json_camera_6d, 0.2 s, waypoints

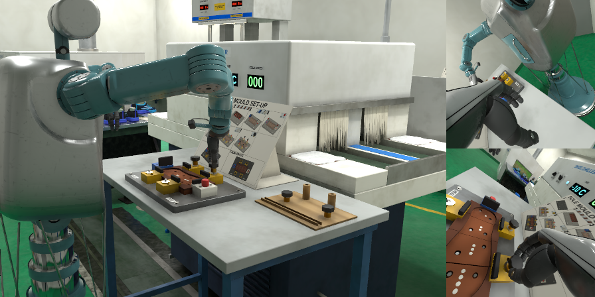R -29 46 1370, 0 98 22, -6 -22 97, 24, tips 16 28 124, 24 67 125, 6 66 124. L -434 -91 1656, -1 97 22, -40 -21 89, 64, tips 15 -7 124, 21 -87 126, 4 -86 125. Base. Camera 442, 1 -97 -23
{"right": {"position": [-0.029, 0.046, 1.370], "rotation": [-0.998, 0.013, -0.061, -0.062, -0.218, 0.974], "gripper": 0.024, "thumb": [0.016, 0.028, 0.124], "index": [0.024, 0.067, 0.125], "middle": [0.006, 0.066, 0.124]}, "left": {"position": [-0.434, -0.091, 1.656], "rotation": [-0.917, 0.082, -0.390, -0.399, -0.208, 0.893], "gripper": 0.064, "thumb": [0.015, -0.007, 0.124], "index": [0.021, -0.087, 0.126], "middle": [0.004, -0.086, 0.125]}, "base": [0.000, 0.000, 0.000]}

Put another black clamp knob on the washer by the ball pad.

{"right": {"position": [-0.030, 0.047, 1.369], "rotation": [-0.985, -0.049, 0.166, 0.172, -0.221, 0.960], "gripper": 0.009, "thumb": [0.018, 0.045, 0.119], "index": [0.023, 0.059, 0.123], "middle": [0.006, 0.059, 0.122]}, "left": {"position": [-0.433, -0.090, 1.656], "rotation": [-0.917, 0.082, -0.390, -0.399, -0.208, 0.893], "gripper": 0.065, "thumb": [0.015, -0.007, 0.124], "index": [0.021, -0.087, 0.126], "middle": [0.004, -0.086, 0.125]}, "base": [0.000, 0.000, 0.000]}
